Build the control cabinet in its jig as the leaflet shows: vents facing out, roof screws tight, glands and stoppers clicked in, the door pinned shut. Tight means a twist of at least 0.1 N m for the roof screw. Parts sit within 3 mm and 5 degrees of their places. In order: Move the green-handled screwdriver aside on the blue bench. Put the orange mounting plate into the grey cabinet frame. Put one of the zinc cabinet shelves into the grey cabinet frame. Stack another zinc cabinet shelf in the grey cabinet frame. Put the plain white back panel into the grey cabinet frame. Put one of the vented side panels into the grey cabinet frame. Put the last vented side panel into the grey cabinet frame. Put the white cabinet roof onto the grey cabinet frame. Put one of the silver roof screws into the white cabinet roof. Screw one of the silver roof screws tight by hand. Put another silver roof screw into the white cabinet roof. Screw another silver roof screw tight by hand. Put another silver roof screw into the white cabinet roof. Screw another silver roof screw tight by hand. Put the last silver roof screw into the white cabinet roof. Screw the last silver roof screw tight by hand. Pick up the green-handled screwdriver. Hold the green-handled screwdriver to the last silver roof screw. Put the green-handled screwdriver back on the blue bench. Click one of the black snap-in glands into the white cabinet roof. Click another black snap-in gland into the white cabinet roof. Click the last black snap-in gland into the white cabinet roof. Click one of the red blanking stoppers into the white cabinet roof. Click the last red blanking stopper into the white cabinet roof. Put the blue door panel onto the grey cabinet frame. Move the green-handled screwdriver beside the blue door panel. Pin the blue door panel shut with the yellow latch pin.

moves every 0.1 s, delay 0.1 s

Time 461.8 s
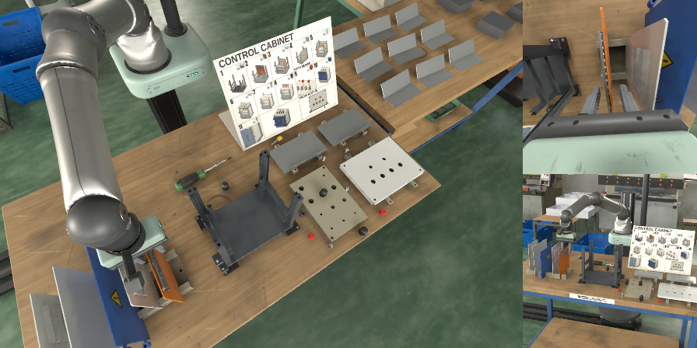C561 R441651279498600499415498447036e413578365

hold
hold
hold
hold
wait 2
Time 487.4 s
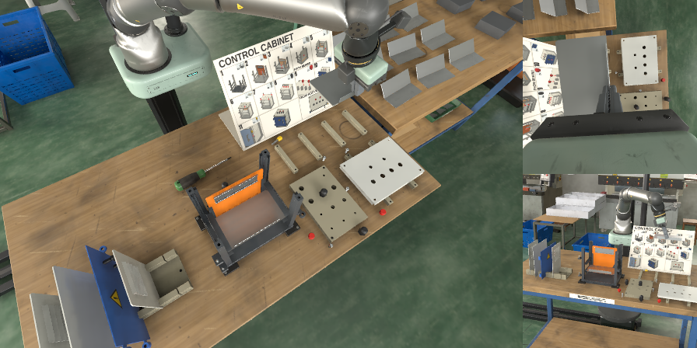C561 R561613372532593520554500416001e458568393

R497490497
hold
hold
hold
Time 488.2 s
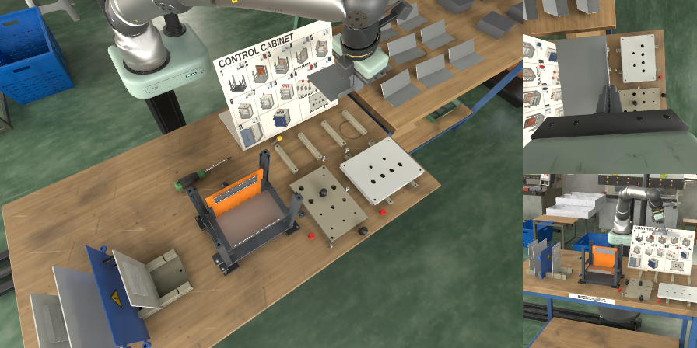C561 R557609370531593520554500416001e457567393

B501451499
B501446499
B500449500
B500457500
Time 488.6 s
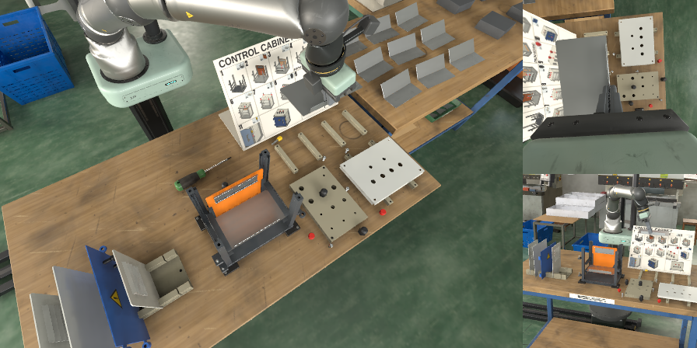C561 R536609356532593520554500416001e435567379

B501471500
B501487500
hold
hold
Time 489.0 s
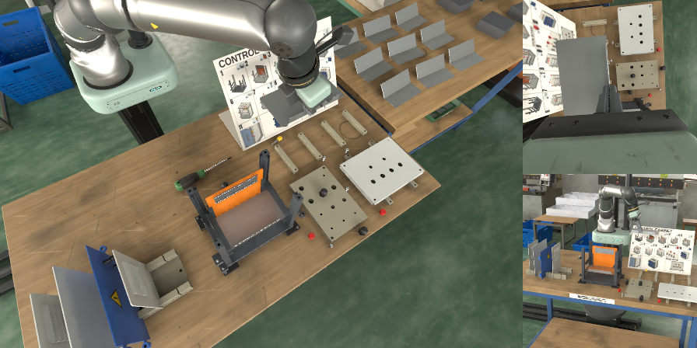C561 R529609351532593520554500416001e428567374

R500500500
hold
hold
R496500491498500499500
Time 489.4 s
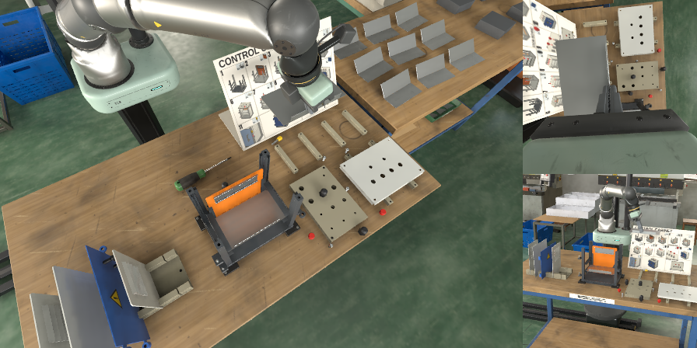C561 R530609352532593520554500416001e429567375

R492500480496500497500
R487499467494500495500
R483500457491500494500
R480500451489500493500
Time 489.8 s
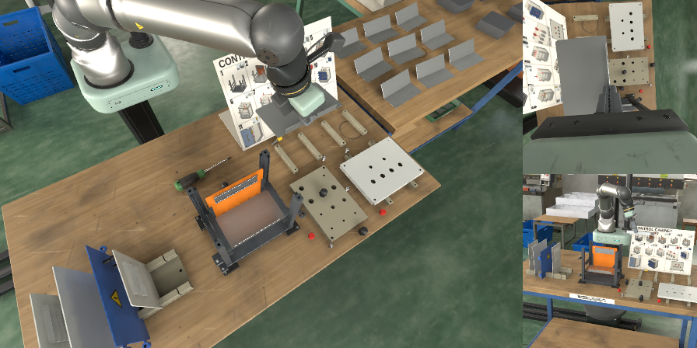C561 R526609341537592513553490416001e424565372

R480499449489500493500
R480499448489500493500
R480499448489500492500
R479499449489500492500
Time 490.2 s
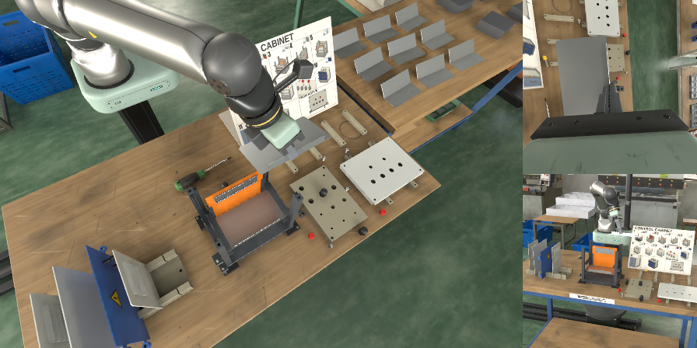C561 R516609319546589497551470419001e412561366

R479499449489500493500
R480499448489500493500
R482499448489500492500
R492500447488500492500
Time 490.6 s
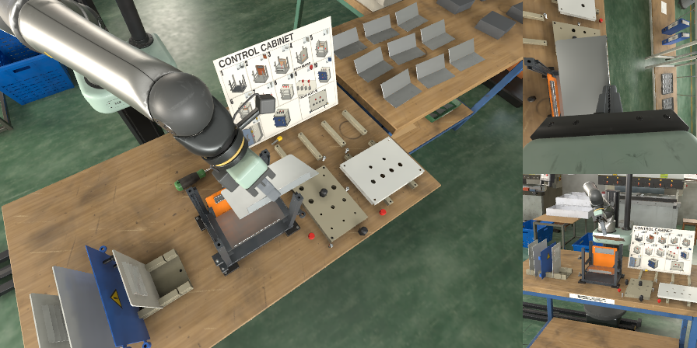C561 R507609296556581482547452426001e402562361

R504503448487501492500
R515512455489500493500
R519521465493500495500
R514534481
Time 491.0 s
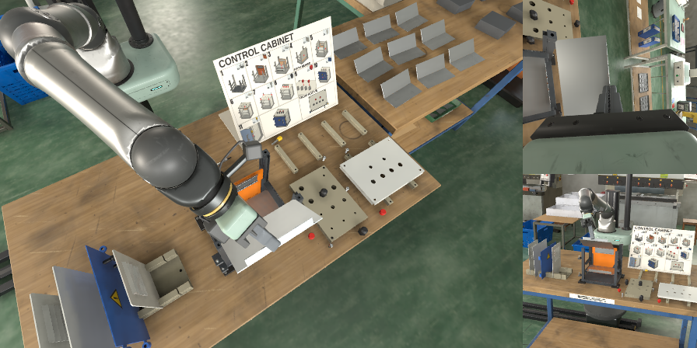C561 R509612274564571470541435436001e404572354

R506542495502500501500
R500544501504500502500
R500543502505500503500
R500534502504501503500
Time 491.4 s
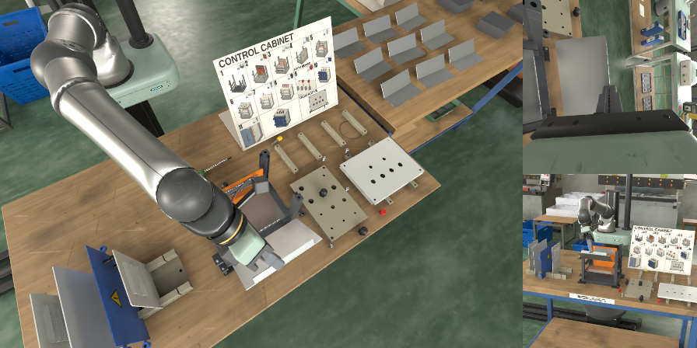C561 R511631271563572472542438434001e409584351

R500522502
R500511501501500501500
hold
hold
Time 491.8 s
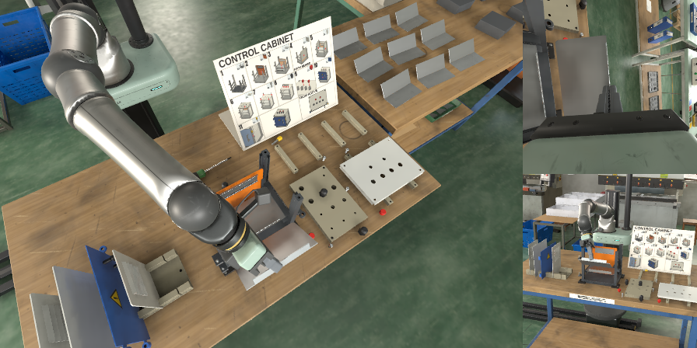C561 R511639272561575473543441432001e411589350

hold
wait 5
R500500501
R501500501
hold
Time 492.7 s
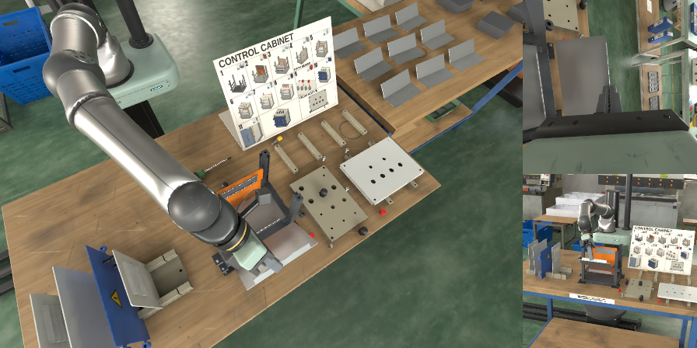C561 R512639272561575474543441432001e411589350

hold
hold
R499502505503500501500
R497505511506500503500e499503498
